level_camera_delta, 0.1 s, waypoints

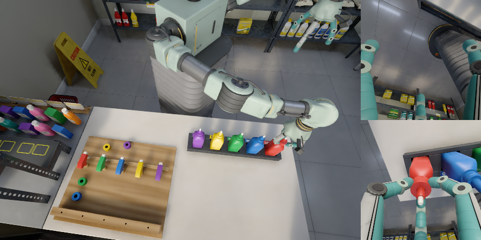R 436 718 292, 0 100 0, -70 0 71, 29, tips 0 -23 146, 20 11 146, -19 11 146. L 495 463 623, 0 100 0, -69 0 -72, 142, tips 0 82 147, 71 -41 147, -71 -41 147. Base. Camera 879, -1 88 48, 100 1 0

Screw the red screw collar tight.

R499502499500591500486t500520490i474486485m523484485 L500500500500500500500
